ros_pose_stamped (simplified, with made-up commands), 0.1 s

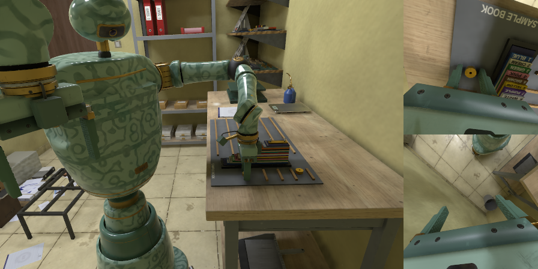R 386 -334 283, 0 0 -100, 0 100 0, 110. L 479 170 23, -1 0 -100, -54 84 1, 38. Base. Camera 753 -461 463, -53 75 -40, 82 56 -5
right_pose: {position: {x: 0.3859, y: -0.3342, z: 0.2831}, orientation: {x: 0.000, y: -1.000, z: 0.000, w: 0.001}}
right_gripper: {position: 0.1100}
left_pose: {position: {x: 0.4789, y: 0.1702, z: 0.0234}, orientation: {x: 0.281, y: -0.960, z: -0.003, w: 0.002}}
left_gripper: {position: 0.0381}
base: {forward: 0.0000, left: 0.0000, turn_left: 0.000}

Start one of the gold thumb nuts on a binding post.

right_pose: {position: {x: 0.3859, y: -0.3340, z: 0.2831}, orientation: {x: 0.000, y: -1.000, z: 0.000, w: 0.000}}
left_pose: {position: {x: 0.4787, y: 0.1713, z: 0.0238}, orientation: {x: 0.282, y: -0.960, z: -0.003, w: 0.002}}
left_gripper: {position: 0.0151}
